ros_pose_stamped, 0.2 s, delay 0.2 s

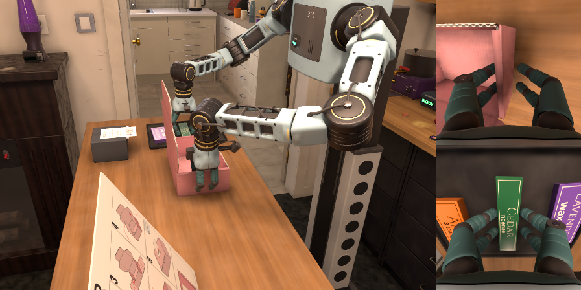R 446 -227 20, 0 0 -100, 100 0 0, 35, tips 18 -24 131, 19 27 131, -19 29 131, -19 -26 131. L 459 173 47, 0 -26 -96, -1 96 -26, 28, tips 18 22 131, 19 -22 131, -19 -22 131, -19 21 131. Base. Camera 624 973 570, -22 -86 -45, -97 24 1
right_pose: {position: {x: 0.4461, y: -0.2269, z: 0.0200}, orientation: {x: -0.708, y: -0.706, z: -0.001, w: 0.000}}
right_gripper: {position: 0.0348}
right_thumb: {thumb_x: 0.0183, thumb_y: -0.0245, thumb_z: 0.1310}
right_index: {index_x: 0.0186, index_y: 0.0266, index_z: 0.1314}
right_middle: {middle_x: -0.0186, middle_y: 0.0294, middle_z: 0.1315}
right_ring: {ring_x: -0.0186, ring_y: -0.0263, ring_z: 0.1311}
left_pose: {position: {x: 0.4594, y: 0.1733, z: 0.0467}, orientation: {x: -0.004, y: 0.991, z: -0.133, w: 0.002}}
left_gripper: {position: 0.0277}
left_thumb: {thumb_x: 0.0184, thumb_y: 0.0220, thumb_z: 0.1312}
left_index: {index_x: 0.0186, index_y: -0.0220, index_z: 0.1312}
left_middle: {middle_x: -0.0186, middle_y: -0.0216, middle_z: 0.1308}
left_ring: {ring_x: -0.0186, ring_y: 0.0215, ring_z: 0.1309}
base: {forward: 0.0000, left: 0.0000, turn_left: 0.000}

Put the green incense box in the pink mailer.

right_pose: {position: {x: 0.4458, y: -0.2274, z: 0.0285}, orientation: {x: -0.707, y: -0.707, z: -0.001, w: 0.002}}
right_gripper: {position: 0.0310}
right_thumb: {thumb_x: 0.0183, thumb_y: -0.0238, thumb_z: 0.1312}
right_index: {index_x: 0.0186, index_y: 0.0241, index_z: 0.1316}
right_middle: {middle_x: -0.0186, middle_y: 0.0210, middle_z: 0.1316}
right_ring: {ring_x: -0.0186, ring_y: -0.0213, ring_z: 0.1307}
left_pose: {position: {x: 0.4595, y: 0.1732, z: 0.0467}, orientation: {x: -0.004, y: 0.991, z: -0.133, w: 0.002}}
left_gripper: {position: 0.0281}
left_thumb: {thumb_x: 0.0184, thumb_y: 0.0222, thumb_z: 0.1312}
left_index: {index_x: 0.0186, index_y: -0.0216, index_z: 0.1306}
left_middle: {middle_x: -0.0186, middle_y: -0.0219, middle_z: 0.1309}
left_ring: {ring_x: -0.0186, ring_y: 0.0218, ring_z: 0.1310}
base: {forward: 0.0001, left: 0.0002, turn_left: 0.000}
